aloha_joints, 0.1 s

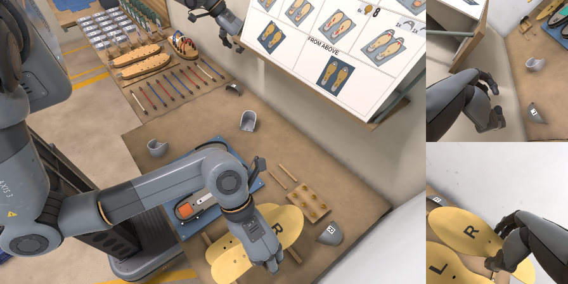R joints -24 13 10 115 -19 -86 78, 321 -509 977, 1 0 -100, 4 -100 0, 51, tips 17 11 124, 27 81 124, 6 77 124, -13 42 57. L joints 65 50 -79 90 78 -32 -18, 653 78 1057, 21 5 -98, -37 93 -3, 12, tips 17 -26 107, 26 -66 109, 6 -44 75, -13 -40 66. Torso joints 861. Base. Camera 199 -577 1529, 27 54 -79, 86 -51 -6
[1.126, 0.880, -1.381, 1.574, 1.359, -0.561, -0.306, 0.13, 0.017, -0.026, 0.107, 0.026, -0.066, 0.109, 0.006, -0.044, 0.075, -0.013, -0.040, 0.066, -0.411, 0.233, 0.171, 2.010, -0.330, -1.500, 1.359, 0.53, 0.017, 0.011, 0.124, 0.027, 0.081, 0.124, 0.006, 0.077, 0.124, -0.013, 0.042, 0.057, 0.861, 0.000, 0.000, 0.000]

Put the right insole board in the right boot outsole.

[1.127, 0.880, -1.381, 1.576, 1.357, -0.562, -0.303, 0.13, 0.017, -0.027, 0.107, 0.026, -0.067, 0.109, 0.006, -0.044, 0.075, -0.013, -0.040, 0.066, -0.458, 0.220, 0.039, 2.050, -0.398, -1.532, 1.465, 0.38, 0.018, 0.025, 0.123, 0.026, 0.074, 0.124, 0.006, 0.070, 0.123, -0.013, 0.041, 0.058, 0.860, 0.000, 0.000, 0.000]
